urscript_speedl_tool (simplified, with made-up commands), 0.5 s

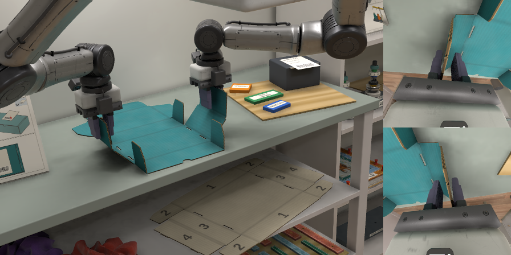R 23 524 1417, -1 100 0, 86 0 51, 22. L -240 525 1260, 0 100 0, 86 0 51, 22. Base. Camera 603, -2 39 92, 100 5 0

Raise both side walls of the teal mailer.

right: speedl(in_tool([-0.002, 0.019, -0.084, 0.00, 0.00, -0.03]), a=5)
right: rq_move(146)
left: speedl(in_tool([0.005, -0.017, -0.085, -0.02, 0.00, 0.02]), a=5)
left: rq_move(86)
set_base([0.000, 0.000, 0.000])
